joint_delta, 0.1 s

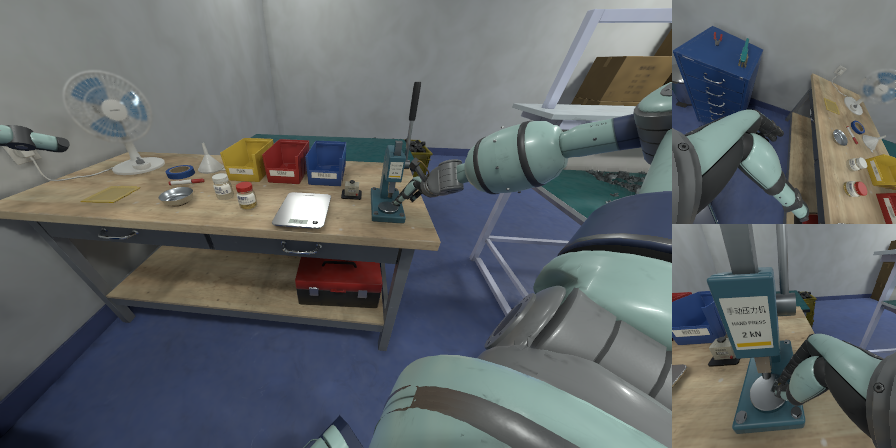R joints 7 114 -38 105 42 -22 133, 489 -623 67, 52 24 -82, 43 -90 1, 0, tips 15 39 124, 16 57 126, 6 44 68, -10 41 60. L joints 112 35 -71 121 -105 103 -13, 502 66 342, 54 -61 -57, -48 -79 39, 96, tips 15 12 123, 21 -106 124, 4 -106 125, -13 -107 122. Torso joints 271. Camera 115 -56 433, 63 -52 -58, -63 -78 1

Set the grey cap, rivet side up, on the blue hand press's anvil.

R464488543477523495477500t500504499i501496499m500500499r500500500
